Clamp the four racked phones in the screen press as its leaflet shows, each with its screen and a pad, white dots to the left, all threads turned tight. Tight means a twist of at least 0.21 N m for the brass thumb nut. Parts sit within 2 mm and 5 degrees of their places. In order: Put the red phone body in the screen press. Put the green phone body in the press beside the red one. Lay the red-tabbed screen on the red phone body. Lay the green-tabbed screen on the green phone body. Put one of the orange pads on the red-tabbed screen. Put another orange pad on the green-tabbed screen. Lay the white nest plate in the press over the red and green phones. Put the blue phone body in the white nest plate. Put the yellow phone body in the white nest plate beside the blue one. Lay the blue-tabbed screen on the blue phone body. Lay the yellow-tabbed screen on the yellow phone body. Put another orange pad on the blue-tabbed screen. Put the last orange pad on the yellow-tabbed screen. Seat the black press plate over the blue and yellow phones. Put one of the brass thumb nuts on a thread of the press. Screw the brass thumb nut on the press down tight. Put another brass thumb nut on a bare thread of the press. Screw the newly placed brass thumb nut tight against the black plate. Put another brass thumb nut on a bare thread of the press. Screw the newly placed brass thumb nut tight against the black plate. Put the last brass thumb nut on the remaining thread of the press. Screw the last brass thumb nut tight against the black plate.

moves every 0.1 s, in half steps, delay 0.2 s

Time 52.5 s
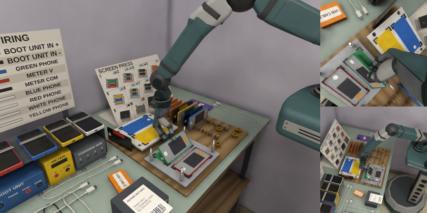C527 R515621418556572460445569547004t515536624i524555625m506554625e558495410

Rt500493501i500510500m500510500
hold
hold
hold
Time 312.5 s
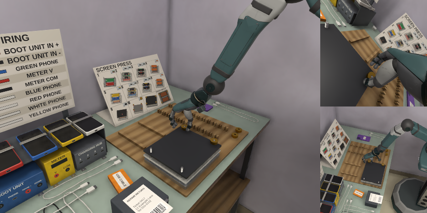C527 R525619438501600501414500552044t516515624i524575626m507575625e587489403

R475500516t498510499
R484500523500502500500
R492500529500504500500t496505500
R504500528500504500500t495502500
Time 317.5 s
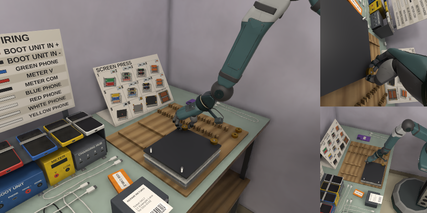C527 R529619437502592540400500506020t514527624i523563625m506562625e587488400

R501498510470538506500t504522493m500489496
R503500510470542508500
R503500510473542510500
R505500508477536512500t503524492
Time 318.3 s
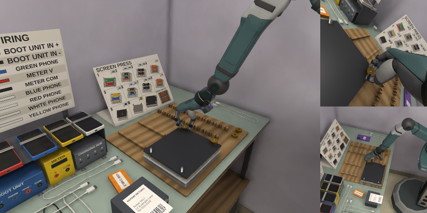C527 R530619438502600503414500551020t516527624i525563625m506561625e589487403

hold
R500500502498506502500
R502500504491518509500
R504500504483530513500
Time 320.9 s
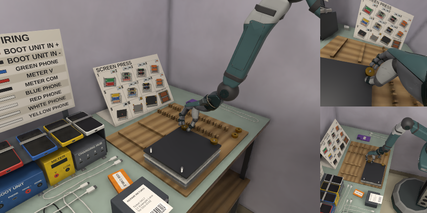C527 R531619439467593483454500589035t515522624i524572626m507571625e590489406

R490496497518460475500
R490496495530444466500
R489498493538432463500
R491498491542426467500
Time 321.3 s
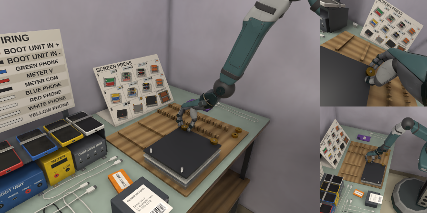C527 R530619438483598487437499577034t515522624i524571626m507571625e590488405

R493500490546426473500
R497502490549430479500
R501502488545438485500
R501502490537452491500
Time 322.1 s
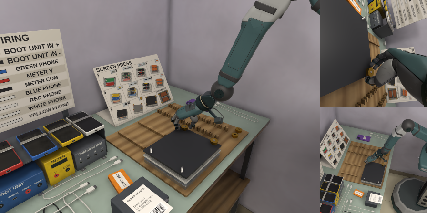C527 R529618437501591541400500504034t515522624i524571626m507571625e587488400

Rt500504500i500496500m500496500
Rt500505500i500495500m500495500
Rt500505500i500494500m500494500
Rt500499500i500494500m500494500
Rt500499500i500494500m500494500
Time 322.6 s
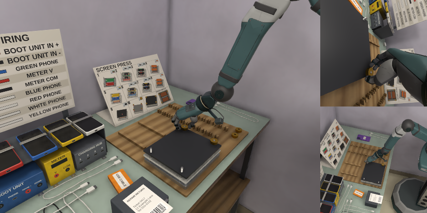C527 R529618437501591542400499504028t515524625i524567626m507567626e587488400

Ri500494500m500499500
Rt501512498i500496499m500496498
R504502500t502524493i499492496m499491495
Rt503533488i498486494m499486493
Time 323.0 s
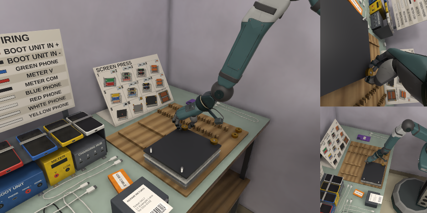C527 R529618437501591542400499504025t515523625i524563626m507563626e587488400

Rt503530489
R500500502498502498500t502521494i498491497m499490496
hold
R500500502500500500500
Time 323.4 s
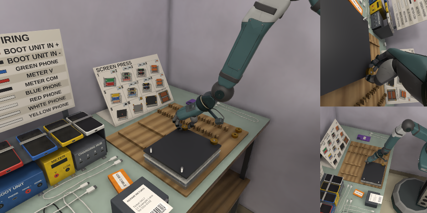C527 R529619437501591542400500504021t515527624i524562625m506563625e587488400

R500500504492510503500m500490496
R500500506480522503500i499490497
R501500508472532504500t502523493m500489496
R501498510470538506500t502525491i498488496m500488495
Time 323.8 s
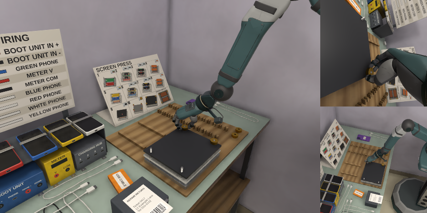C527 R529619437503593537400499509021t515527624i523563625m506563625e587488400

R501500510468540508500t503528490i498486495m500486494
R503500510471542510500t503529489i497485495
R505500510475538510500
R505500508479534509500t502529489
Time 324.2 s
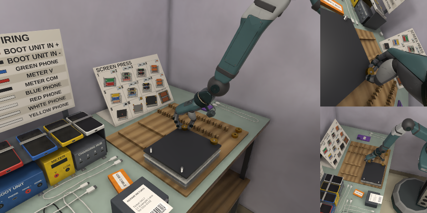C527 R530618438506599515406500535020t516527624i524562625m507563625e588487402

R502500506486522507500
hold
hold
R502502504492514507500
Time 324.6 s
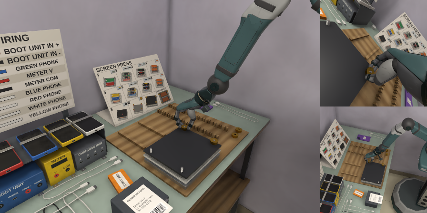C527 R530618438502600502415500553020t517527624i524563626m507562624e589487403

R504502506485530513500
R506502506479538517500t499529489
R506502504479540519500
R508504503480542523500
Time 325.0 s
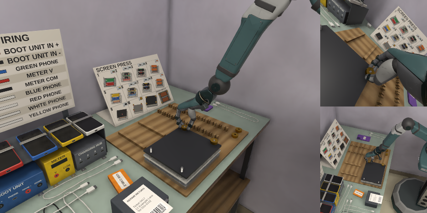C527 R530618438495600495423500564020t518527624i524563626m507562624e589487404

R508504503480540525500
R508504501484536523500
R508504501485528521500t499529489m499488496
R506504502491518513500
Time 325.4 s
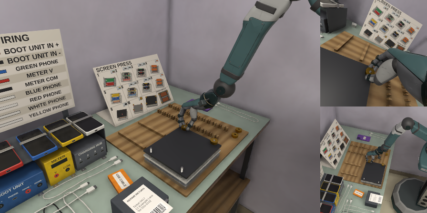C527 R530619439476596484444500583021t517527624i524563626m507562624e590488405

hold
R502502500
hold
Rt498522493i498488496m500492498
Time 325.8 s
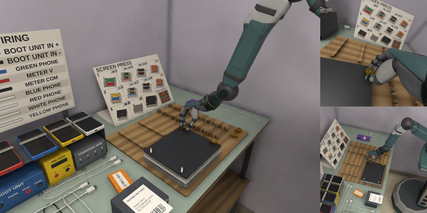C527 R531619439467593482453500588020t517527624i524564626m506561624e590489406

Rt499508498i499496499m500497499
Rt500499500i500501500m500501500
Rt500497500i500503500m500503500
Rt500496499i500505499m500505500
Rt499495500i499507499m500509501
Rt498497500m500507501
R500498500t498500500i500502500
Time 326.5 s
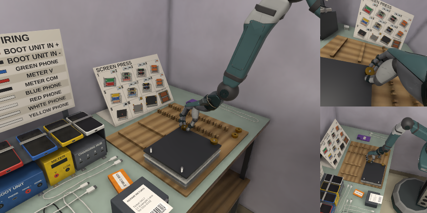C527 R531619439467593482454501589027t517524624i524567626m506564624e590489406

Rt499501500
hold
R498500500502496498500
R494498498509482487500
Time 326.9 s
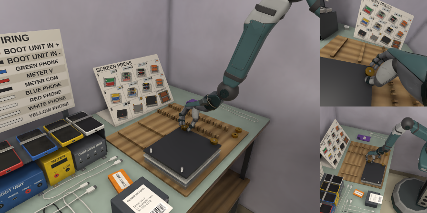C527 R531619439467593482453500588035t515522624i524572625m506571625e590489406

R490498497516466477500
R488496495526448468500
R489498493536434463500
R491498493542426465500
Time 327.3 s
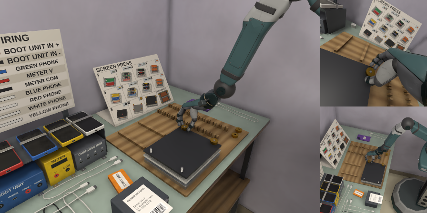C527 R530619438481597486439499579034t515522624i524572625m506571625e590488405

R495500490544426471500
R497500488547430477500
R499502488547434485500
R499502490541448489500
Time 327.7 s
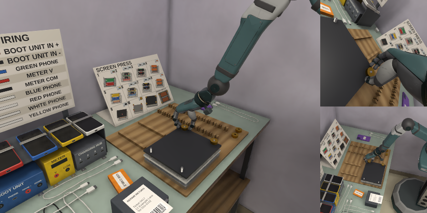C527 R530619438505599513408499538034t515522624i524572625m506571625e589487402

R502502494532464494500
R502502496518480497500
hold
hold
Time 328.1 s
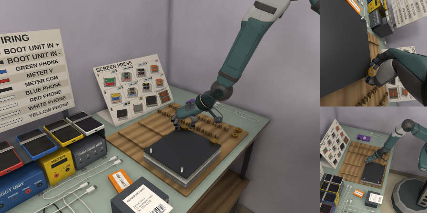C527 R530618437502591540400500505034t515522624i524572625m506571625e587488400

hold
R500502500500500500500t500504500i500495500m500496500
R500500500
Rt500504500i500495500m500496500
Rt500499500i500495500m500496500
Ri500495500m500496500
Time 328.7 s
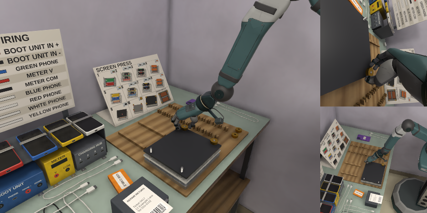C527 R529618437501591542400500504030t515524624i524568625m506568625e587488400

Ri500495500m500496500
Ri500495500m500496500
Ri500500499m500496500
Rt500506499i500497499m500499499
Rt501518496i499491497m500494497
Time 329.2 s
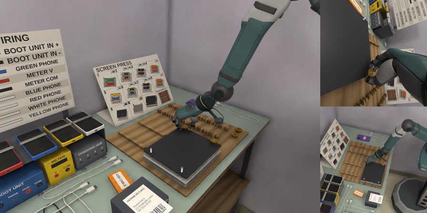C527 R529618437501591541400500504025t515523624i524563625m506562625e587488400

Rt502528491i498485495m500489494
Rt503530490i497484495m499486494
Ri497483494m499486494
R500502502498502500500t502529490
hold
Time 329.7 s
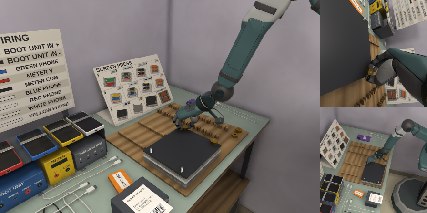C527 R529618437501591541400500504020t516526624i524561625m506561624e587488400

R502502500500500500500m500488495
R500502502496504500500
R500502504484518501500
R501500508474530502500
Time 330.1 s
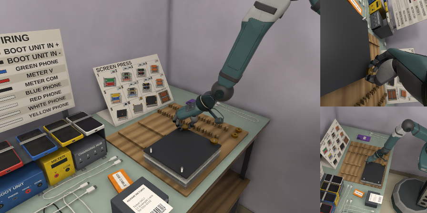C527 R529618437501591541400499505019t516526624i525561625m506561624e587488400

R501500510468536504500
R503500510468540506500
R505502510469542510500
R505502510473542510500
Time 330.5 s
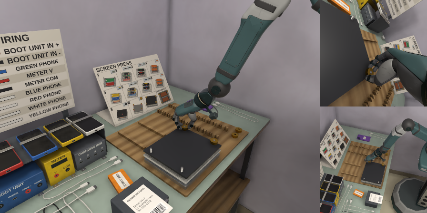C527 R529618437506597523403500525020t515526624i525560625m506561624e588487401

R505502510477536510500
R505502508485526509500
R504502506492514505500
hold
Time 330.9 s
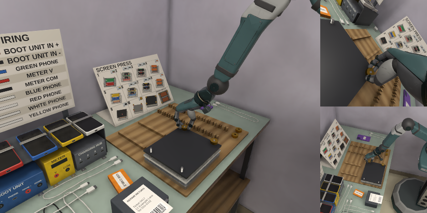C527 R529618438502600504413500550020t516526624i525560625m506561624e589487403

hold
R504502504498504500500
R506502506498506502500
hold
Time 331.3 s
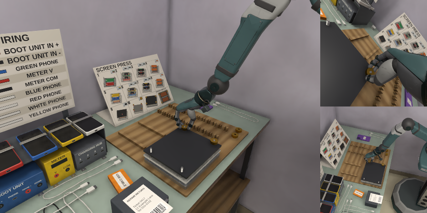C527 R530618438501600502415500553020t516526624i526560625m506561624e589487403

hold
hold
Rt512528489i495483493m500488495
hold
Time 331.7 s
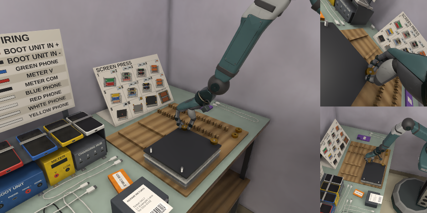C527 R530618438500600502416499554020t516526624i526561625m506561624e589487403

Rt511527490m499489496
R504500502t506525491
R504500502t503523492m499492498
Rt500520493m500493498
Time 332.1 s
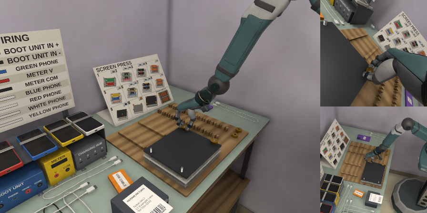C527 R530619439500600502416499554016t529529623i524561626m506559623e589487403

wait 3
Rt501510497i498491497m500497499
Rt499500500i500499500m500499500
Rt500498500i500502500m500502500
Rt500496500i500504500m500504500
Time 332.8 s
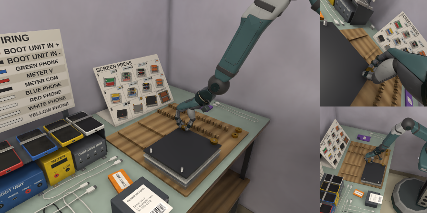C527 R530618439500600502416499554016t531529623i524562626m506559624e589487403

Rt496493500i500509499m500510500
Rt490493501i499509499m500512501
Rt489497501i500505499m500508501
Rt491500501i500501500m500503501
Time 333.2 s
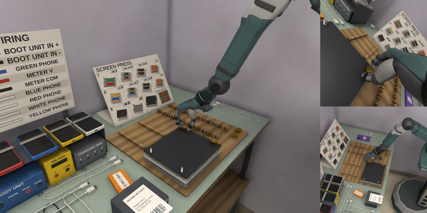C527 R530619439500600501416500555029t528523623i524569625m506566624e589487403

Rt494501500
R500500500500498498500
R498500496508488495500t498501500i500499500
R493500490517470491500
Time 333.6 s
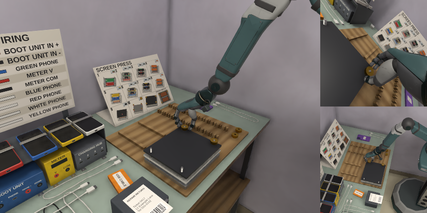C527 R530619439500600501416500555035t517522624i524572625m506572625e589487403

R493500486529454488500
R497500486541442485500
R499502488543442489500
R499502492537454491500
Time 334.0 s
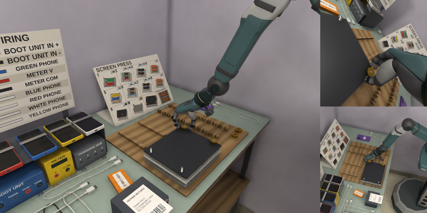C527 R530619438505598517406499533034t516523624i524571625m506572625e588487402

R502502496526470496500
hold
hold
hold
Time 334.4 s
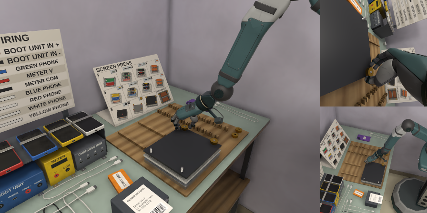C527 R530619437502591541400500504034t516523624i524571625m506572625e587488400

Rt499504500i500496500m500495500
hold
Rt500504500i500496500m500495500
R500500500t500499500i500496500m500495500
Ri500496500m500495500
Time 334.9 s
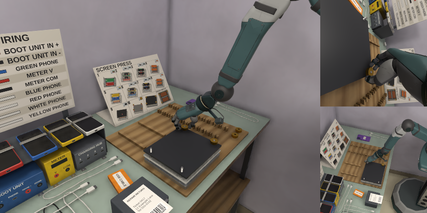C527 R530619437501591541400500504028t515525624i524568625m506567625e587488400

Ri500496500m500495500
Ri500495500m501500500
Ri500495500
Rt500507499i499498499m500496498
Rt501519495i498493497m499490496
Rt503529490i498488495m499486494
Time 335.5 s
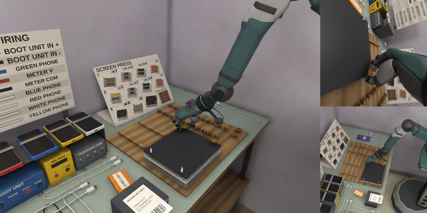C527 R529618437501591541400500504023t515525624i524563625m507563625e587488400

Rt502523493i499489496m499489495
Rt502520494i499490497m499489496
Rt501520494
Ri498491497m500490496
hold
R500500502494506500500
R500500504482518501500
R501500508474530504500
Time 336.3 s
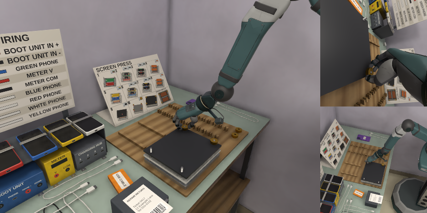C527 R529619437501591541400500504021t515526624i524562625m506562625e587488400

R501498510470536506500t502521493i498490496m499488495
R501498510468540508500t504524492i498489496m499487494
R503498512471542510500t505527491i498488496m499485494
R505498512473540510500t507529490i498488496m499484494
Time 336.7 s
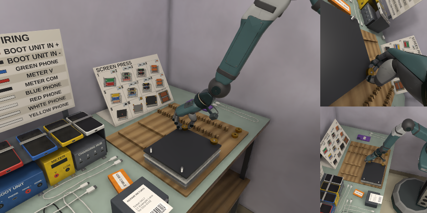C527 R529619437505597523403499525021t512526624i524561624m506563625e588487401

R507498512477536510500t508529490
R505498510485528509500t509528490
R505500508492514505500
Rt511528490i496487495
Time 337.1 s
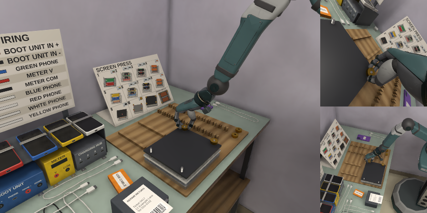C527 R530619438502600504413500550019t510528623i525561625m505562625e589487402

hold
hold
Rt517527490m501485493
Ri497486495
